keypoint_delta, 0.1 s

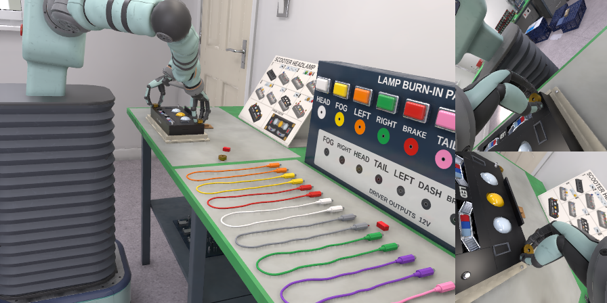R -74 315 1274, -1 100 0, 54 1 84, 17, tips 13 24 104, 18 53 105, 4 54 104. L -255 315 1472, -1 100 -4, 90 3 44, 16, tips 13 -24 104, 18 -52 105, 4 -53 105. Base. Camera 381, 2 31 95, 100 -7 0

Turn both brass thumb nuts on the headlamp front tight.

R502500499502499518495499484t501515496i499490496m500495498 L503499496485500490506501519t499482494i498510497m500505498 B500500500
